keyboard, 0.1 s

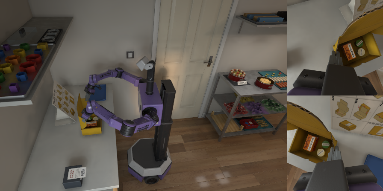R -486 1045 1298, -36 88 -30, -65 -1 76, 2. L -435 1042 1025, -45 88 16, 35 1 94, 2. Base. Camera 2019, 2 60 80, 100 -4 0

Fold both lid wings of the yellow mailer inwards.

R> d2 s7 e8 x2 L> w7 q8 x2
